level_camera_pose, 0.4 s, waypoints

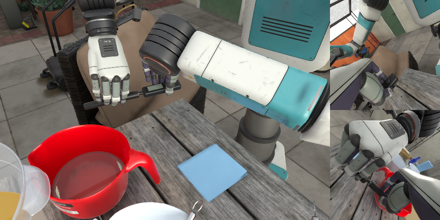R -112 341 450, -12 99 3, 37 7 -93, 10, tips 14 34 122, 23 59 122, 3 59 123, -12 57 119, -28 59 107. L 0 338 492, -3 98 19, 13 19 -97, 19, tips 18 -29 121, 18 -65 123, 4 -62 123, -13 -59 119, -27 -61 108. Camera 525, -1 65 76, 100 1 0
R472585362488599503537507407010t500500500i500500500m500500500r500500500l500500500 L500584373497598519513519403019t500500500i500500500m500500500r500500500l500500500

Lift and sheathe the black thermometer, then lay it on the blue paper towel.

R477585364488599503537507407000t503533483i497483493m501487494r500496498l501500500 L500584373497598519513519403004t500465483i502524493m501511496r501504498
